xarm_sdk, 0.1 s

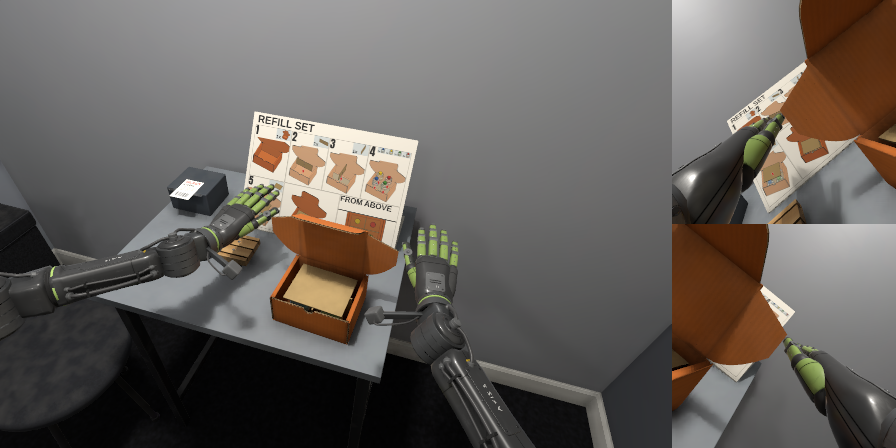R 653 -257 894, 62 6 -78, 78 8 62, 29, tips 56 104 74, 26 141 100, 4 154 102, -18 144 98, -40 123 85. L 678 122 892, 60 -15 -78, -76 19 -62, 30, tips 55 -104 74, 27 -144 97, 4 -153 102, -18 -145 97, -40 -123 85. Base. Camera 76 -218 1506, 73 19 -65, 28 -96 3
right.set_servo_cartesian([652.6, -257.3, 893.9, 141.4, 0.5, 95.8])
right.set_gripper_position(254)
right.move_thumb(55.9, 103.6, 74.0)
right.move_index(26.1, 141.0, 100.2)
right.move_middle(4.2, 153.6, 101.8)
right.move_ring(-18.1, 144.4, 97.7)
right.move_little(-40.3, 122.5, 85.2)
left.set_servo_cartesian([678.3, 121.7, 892.1, -141.7, -0.1, -103.8])
left.set_gripper_position(261)
left.move_thumb(55.2, -104.1, 74.4)
left.move_index(26.6, -143.8, 96.7)
left.move_middle(4.4, -153.5, 101.7)
left.move_ring(-17.8, -144.8, 97.3)
left.move_little(-39.6, -123.4, 84.9)
base.move(0.0, 0.0, 0.0)

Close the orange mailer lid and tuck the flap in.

right.set_servo_cartesian([644.1, -246.8, 892.5, 141.4, 0.5, 95.9])
right.set_gripper_position(255)
right.move_thumb(55.8, 103.7, 73.7)
right.move_index(26.4, 143.9, 96.1)
right.move_middle(3.9, 153.1, 102.4)
right.move_ring(-17.5, 143.6, 98.2)
left.set_servo_cartesian([668.8, 113.1, 891.9, -141.8, 0.1, -103.8])
left.set_gripper_position(256)
left.move_thumb(55.4, -104.5, 74.7)
left.move_index(27.1, -143.4, 96.3)
left.move_middle(4.8, -153.5, 102.4)
left.move_ring(-17.8, -145.3, 97.4)
left.move_little(-39.7, -124.5, 84.1)
base.move(0.0, -0.1, 0.0)
